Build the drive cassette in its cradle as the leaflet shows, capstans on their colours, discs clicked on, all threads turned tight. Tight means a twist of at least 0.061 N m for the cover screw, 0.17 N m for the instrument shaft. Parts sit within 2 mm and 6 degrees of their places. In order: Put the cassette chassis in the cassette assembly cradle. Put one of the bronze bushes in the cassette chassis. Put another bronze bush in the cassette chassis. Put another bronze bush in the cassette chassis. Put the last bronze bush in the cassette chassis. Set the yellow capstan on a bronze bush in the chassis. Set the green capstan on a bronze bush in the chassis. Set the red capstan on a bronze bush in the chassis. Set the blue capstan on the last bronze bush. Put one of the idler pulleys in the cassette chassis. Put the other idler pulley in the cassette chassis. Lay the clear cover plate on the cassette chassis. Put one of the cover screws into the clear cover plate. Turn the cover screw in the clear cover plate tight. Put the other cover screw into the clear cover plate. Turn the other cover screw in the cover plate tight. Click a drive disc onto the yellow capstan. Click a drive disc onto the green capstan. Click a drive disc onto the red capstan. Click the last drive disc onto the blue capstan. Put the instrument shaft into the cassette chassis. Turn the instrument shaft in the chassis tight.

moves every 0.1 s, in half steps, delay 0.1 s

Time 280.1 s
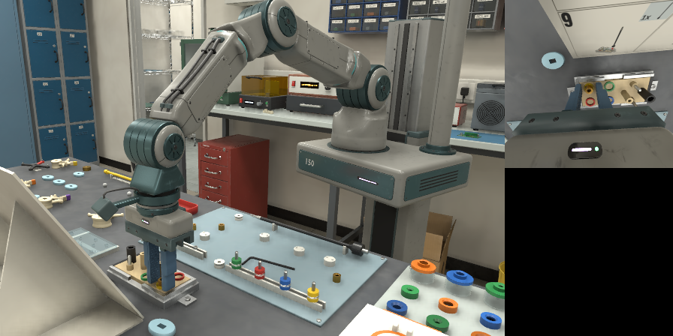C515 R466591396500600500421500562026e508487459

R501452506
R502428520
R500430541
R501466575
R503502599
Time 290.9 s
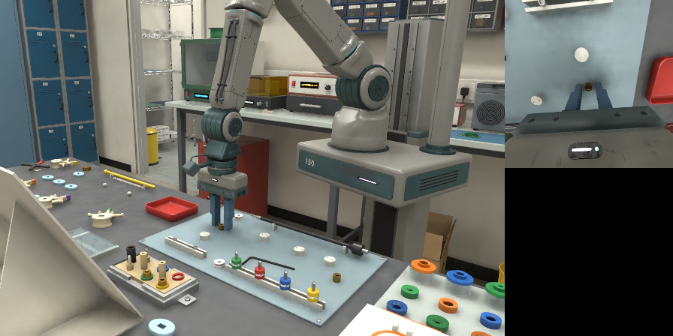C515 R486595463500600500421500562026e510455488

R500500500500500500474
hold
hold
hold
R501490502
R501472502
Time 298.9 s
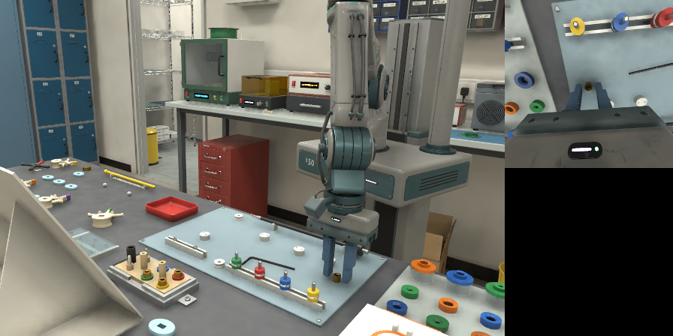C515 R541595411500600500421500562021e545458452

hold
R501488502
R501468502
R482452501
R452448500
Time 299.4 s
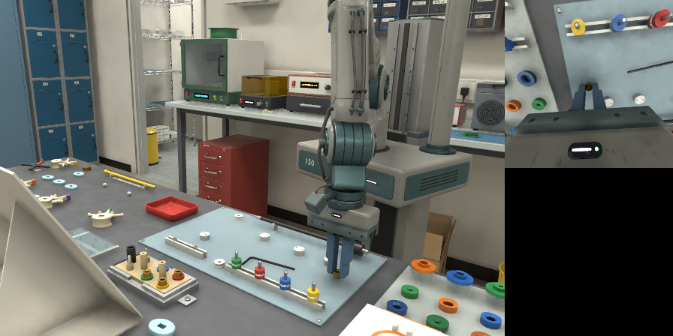C515 R541592411500600500421500562013e545456454

R421458499
R403478500
R396490499
R393494498
R392492499
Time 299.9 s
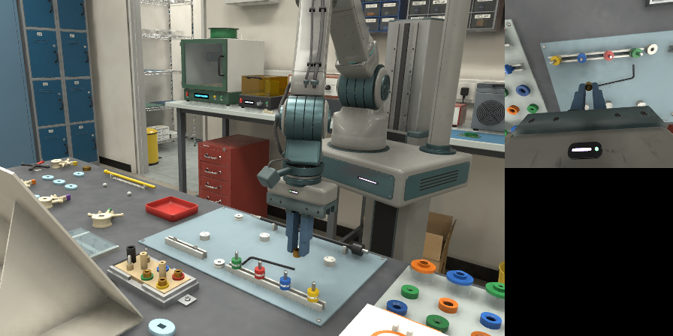C515 R520583411500600500421500562013e534454462

R392492499
R393492498
R393494498
R393494498
R393492498
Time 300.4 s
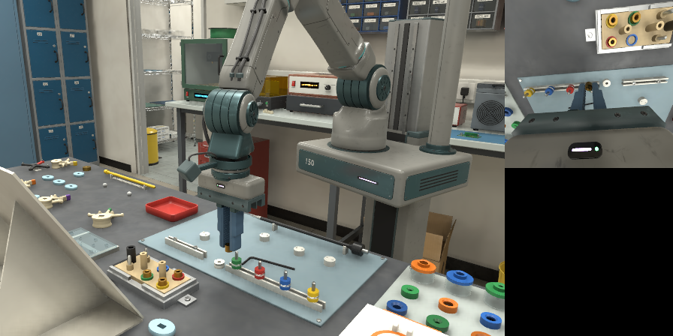C515 R490581410500600500421500562013e519461467

R399500500
R406514500
R431528500
R468536500
R493530499
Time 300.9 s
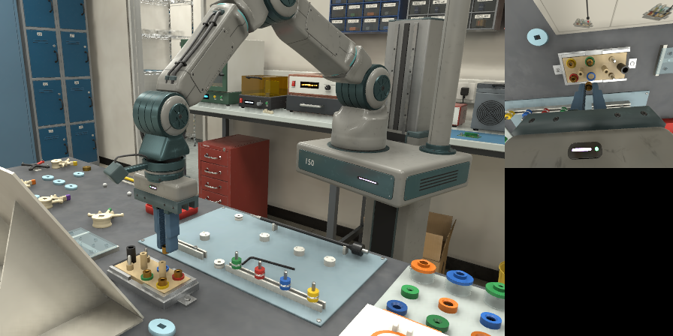C515 R465583410501600500421500562013e508474468

hold
R500504500
R500500500
hold
hold
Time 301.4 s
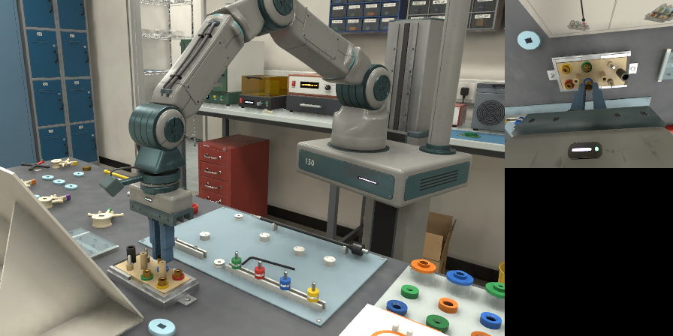C515 R464587410500600500421500562013e507477467

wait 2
R503502501
hold
R503504501
R501508502
R500510500
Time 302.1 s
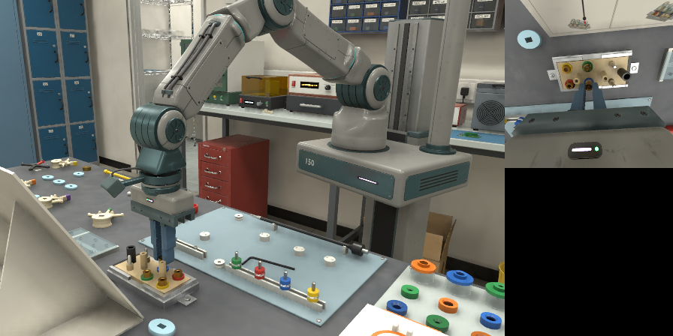C515 R464588410500600500421500562013e507477467

R500510500
R500510500
R500510500
R500508500
hold
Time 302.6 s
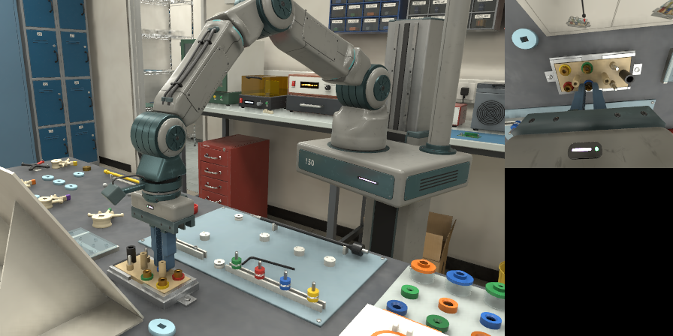C515 R464591410500600500421500562013e506478466

hold
R500502500500500500517
hold
hold
hold
R500490500
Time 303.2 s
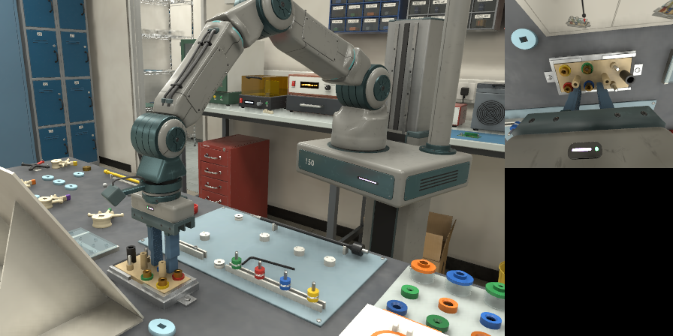C515 R464591410500600500421500562030e506479466

R503474501
R522464494
R553466484
R578476475
R590486472e540468485
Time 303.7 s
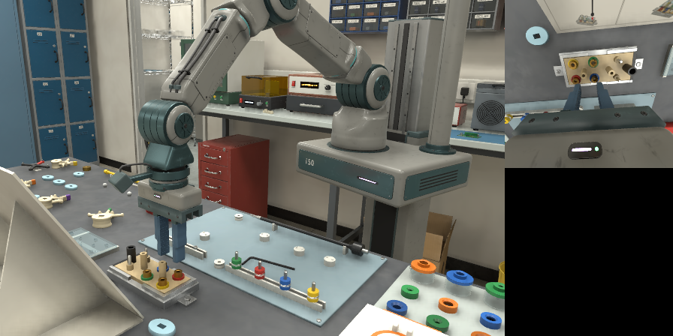C515 R470585408500600500421500562030e510473466

R593492470e540474482
R593494470
R593494470
R594492472
R593492473
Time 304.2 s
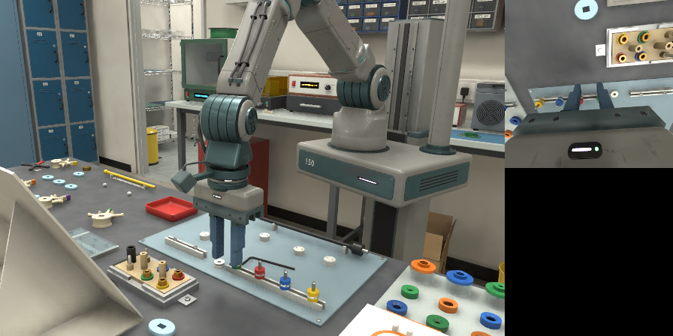C515 R495582400500600500421500562030e522465461

R593494470
R592494471
R586494474
R569500480
R545508486
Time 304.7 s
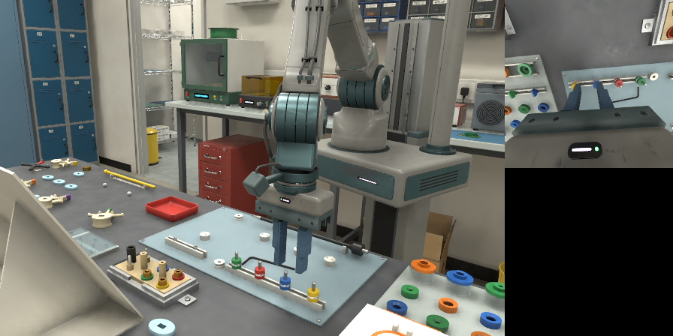C515 R520580393500600500421500562030e535461455

R521510493
R508506498
hold
hold
hold
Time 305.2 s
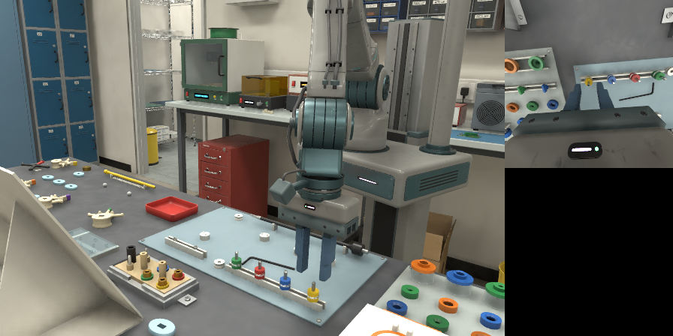C515 R526582391500600500421500562030e538462453

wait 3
R500510500
R500522500
R500530500
R500530500
R500528500
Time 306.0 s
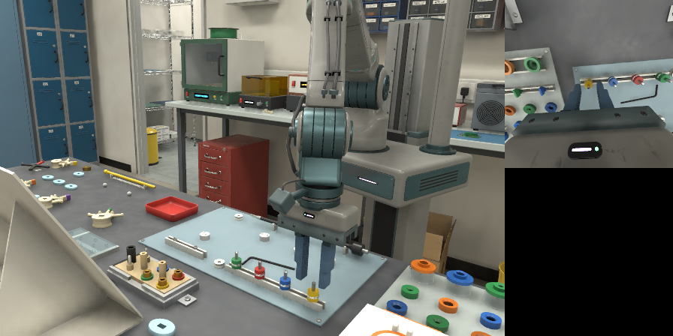C515 R526586391500600500421500562030e538464451

R500522500
R500512500
R500504500
hold
hold
hold
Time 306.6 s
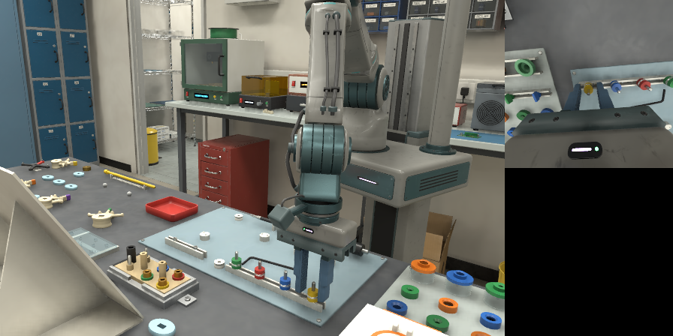C515 R526591391500600500421500562030e537467449

R500500500500500500470
hold
hold
hold
R500488500
R498466501
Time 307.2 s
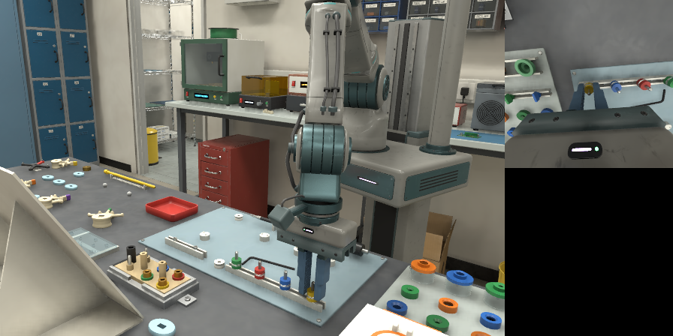C515 R526591391500600500421500562017e537467449

R477454504
R439456507
R408468508
R393482510
R390492509
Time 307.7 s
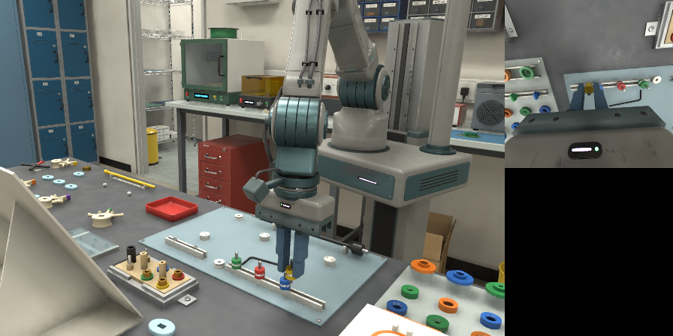C515 R515581392500600500421500562017e533463455

R390494509
R389492510
R390492512
R391496511
R395500509
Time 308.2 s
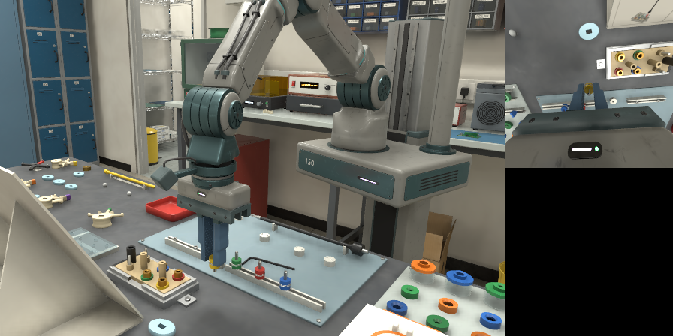C515 R484579394500600500421500562017e518471459

R417508508
R450520505
R479522503
hold
hold
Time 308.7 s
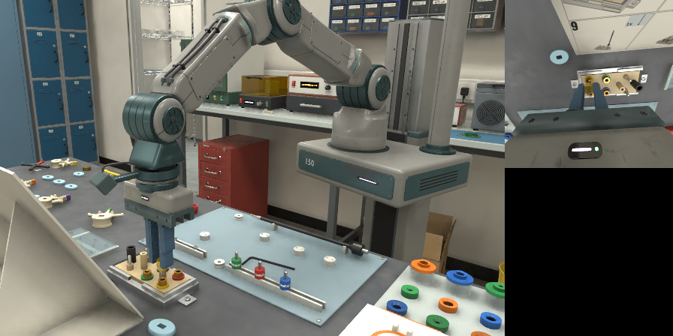C515 R466582396500600500421500562017e510481460

hold
hold
hold
R500500500
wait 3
R500504500
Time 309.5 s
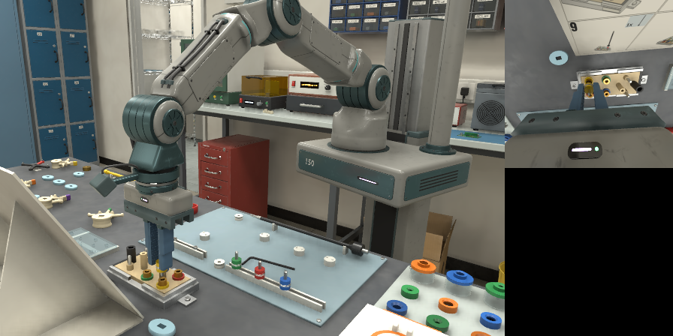C515 R466583396500600500421500562017e510482460

R500506500
R500508500
R500508500
R500510500
R500510500
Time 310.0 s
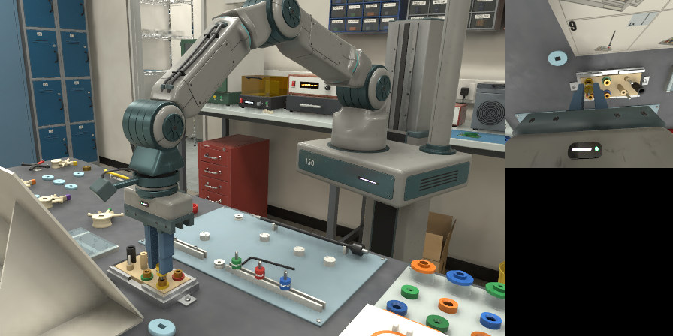C515 R466584396500600500421500562017e510483459

R500508500
R500508500
R500508500
R500506500
hold
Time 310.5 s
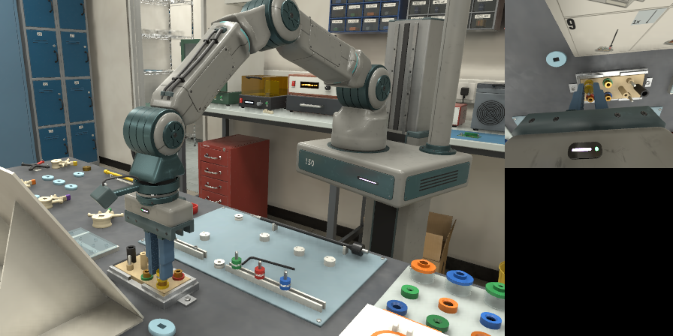C515 R466587396500600500421500562017e509484459

hold
R498502501500500500513
hold
R500502500
hold
R503490501
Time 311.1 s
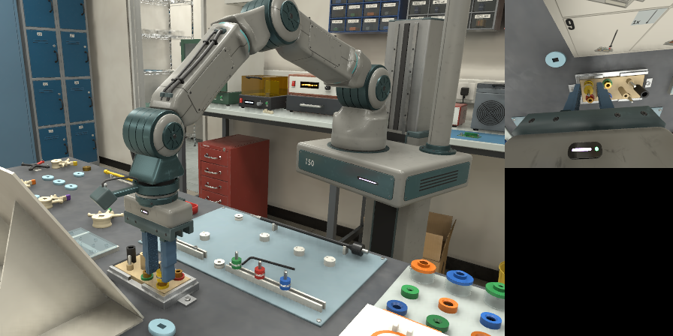C515 R466587396500600500421500562030e509484459

R504474502
R522464515e506458519
R551470533
R570482547
R582492552
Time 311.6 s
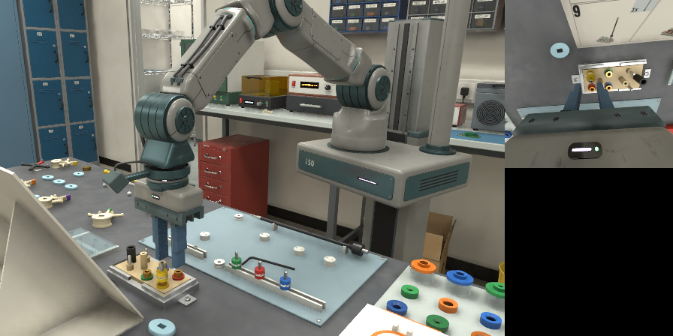C515 R471581400500600500421500562030e511475463

R582498552
R580500552
R565504542
R541510527
R520510514
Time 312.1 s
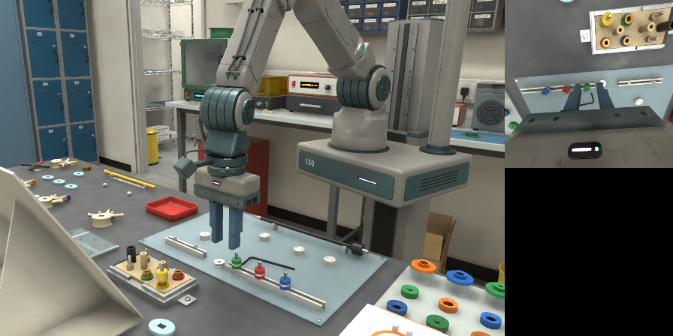C515 R492581413499600500421500562030e521459468

R507506505
hold
hold
hold
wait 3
R500516500
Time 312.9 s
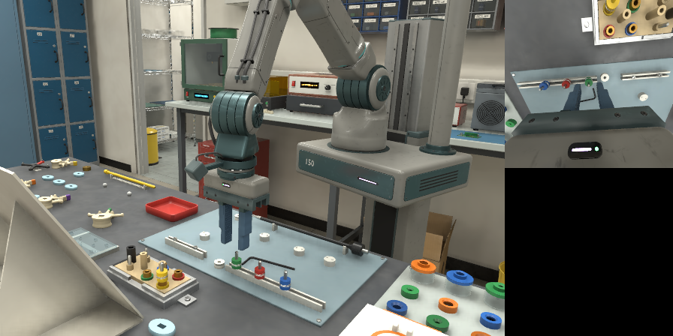C515 R495582415500600500421500562030e521458468

R501534502
R501542502
R500536500
R500522500
hold
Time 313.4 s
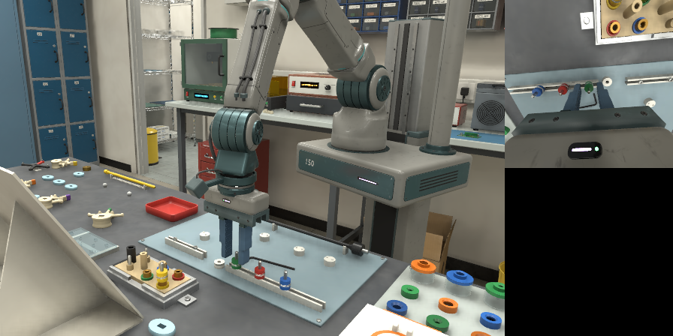C515 R495590415500600500421500562030e520463465

hold
hold
hold
R500500500500500500470
hold
hold
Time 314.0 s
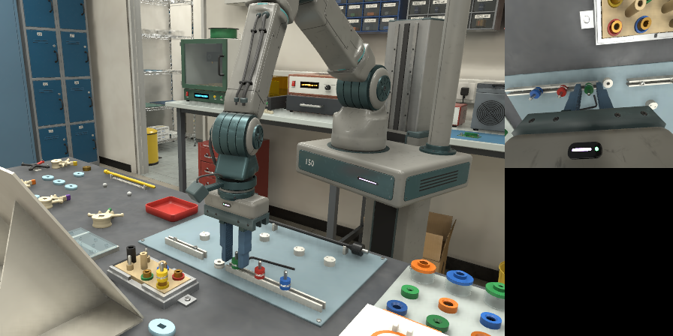C515 R495591415500600500421500562017e519463465

hold
R501488502
R501470502
R484456495
R455452486
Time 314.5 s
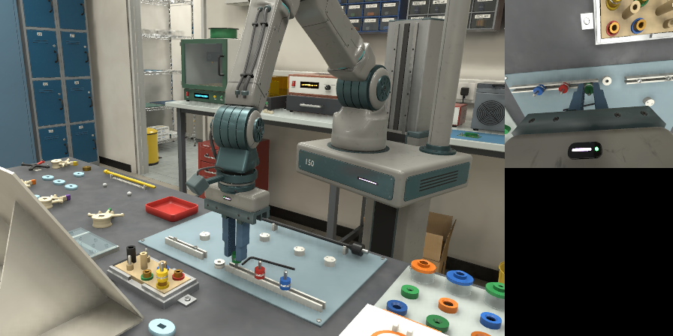C515 R495587415500600500421500562017e520461466

R429458476
R414472470
R409482469
R406486468
R409492469
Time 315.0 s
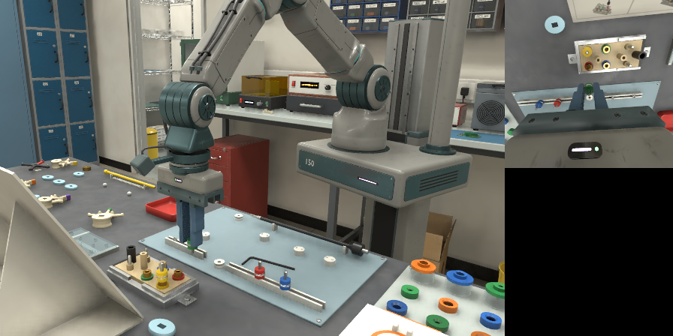C515 R474578408500600500421500562017e514466468

R414502470
R435516479
R469530490
R494528497
hold
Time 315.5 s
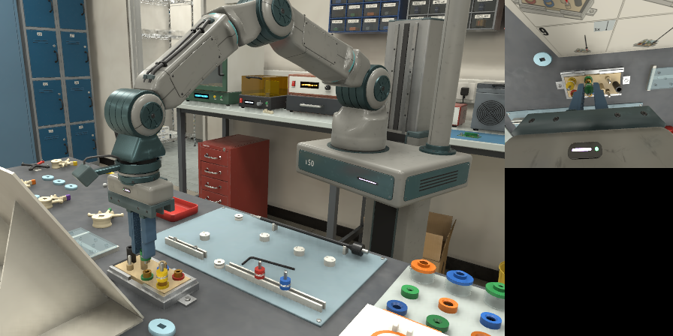C515 R458582402500600500421500562017e506482464

hold
hold
R500500500
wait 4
R500504500
R500506500
